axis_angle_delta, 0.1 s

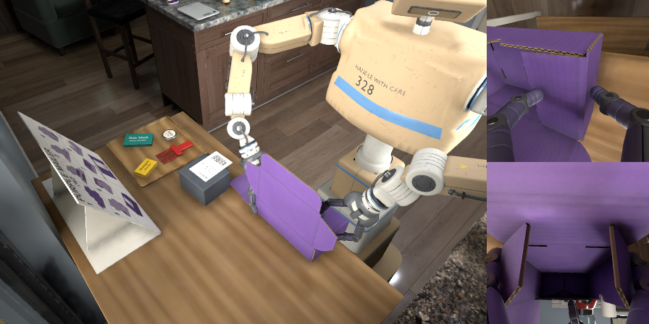R 444 -71 18, -2 71 -71, -100 -1 1, 126, tips 0 -79 143, 0 74 146. L 427 131 70, 23 -40 -89, -1 91 -42, 53, tips 0 34 146, 0 -36 147. Base. Camera 944 376 830, -46 -54 -71, -77 64 1

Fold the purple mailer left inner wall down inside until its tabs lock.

right position: -0.2 0.0 -0.5; rotation: -0.91 -0.37 0.17 0.3; gripper: 12.1; thumb: 0.0 2.2 0.7; index: 0.0 -3.4 0.7
left position: 0.3 0.1 -0.4; rotation: 1.00 0.03 0.00 5.4; gripper: 3.7; thumb: 0.0 0.0 -0.1; index: 0.0 0.8 -0.1
